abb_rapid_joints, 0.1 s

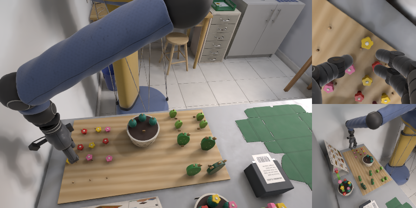R joints 75 55 126 93 66 -9 -24, 28 -912 84, 0 2 -100, -83 56 1, 37, tips 0 -31 176, 15 29 178, -15 29 178. Torso joints 896. Base. Camera 411 -1127 740, -15 65 -75, 96 28 4
MoveAbsJ [75.5,54.5,126.3,92.6,66.4,-9.1,-23.5], vmax, fine, tool0;
g_MoveTo 37.4;
Set_thumb [0.0,-30.6,176.1];
Set_index [15.2,29.2,177.8];
Set_middle [-15.2,29.2,177.6];
Set_torso [896.1];
Set_base [0.0,0.0,0.0];

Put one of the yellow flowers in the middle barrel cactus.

MoveAbsJ [72.8,56.5,129.7,89.4,64.7,-9.6,-25.3], vmax, fine, tool0;
g_MoveTo 37.5;
Set_thumb [0.0,-30.8,176.0];
Set_index [15.2,29.3,177.8];
Set_middle [-15.2,29.1,177.5];
